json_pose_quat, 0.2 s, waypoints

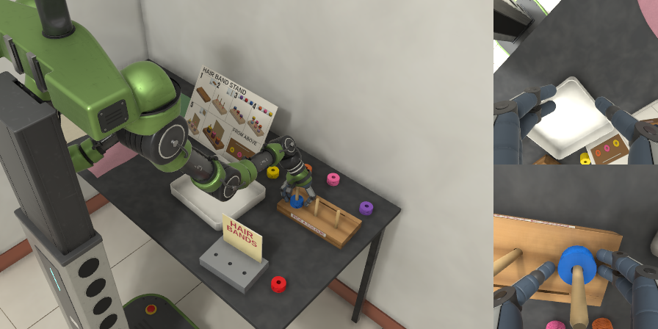R 633 -222 839, 0 0 -100, -30 95 0, 54, tips 0 -36 145, 12 35 147, -12 36 146. L 360 202 993, 0 0 -100, 71 71 0, 50, tips 0 34 145, 12 -33 146, -12 -33 146. Base. Camera -394 -983 2214, 52 51 -69, 70 -71 0
{"right": {"position": [0.633, -0.222, 0.839], "rotation": [0.001, -0.154, 0.988, -0.001], "gripper": 0.054, "thumb": [0.000, -0.036, 0.145], "index": [0.012, 0.035, 0.147], "middle": [-0.012, 0.036, 0.146]}, "left": {"position": [0.360, 0.202, 0.993], "rotation": [0.001, -0.381, -0.924, 0.002], "gripper": 0.050, "thumb": [0.000, 0.034, 0.145], "index": [0.012, -0.033, 0.146], "middle": [-0.012, -0.033, 0.146]}, "base": [0.000, 0.000, 0.000]}

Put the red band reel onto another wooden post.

{"right": {"position": [0.633, -0.223, 0.840], "rotation": [0.001, -0.154, 0.988, 0.003], "gripper": 0.058, "thumb": [0.000, -0.038, 0.145], "index": [0.012, 0.037, 0.147], "middle": [-0.012, 0.037, 0.146]}, "left": {"position": [0.359, 0.202, 0.993], "rotation": [0.000, -0.381, -0.924, 0.003], "thumb": [0.000, 0.033, 0.145]}}
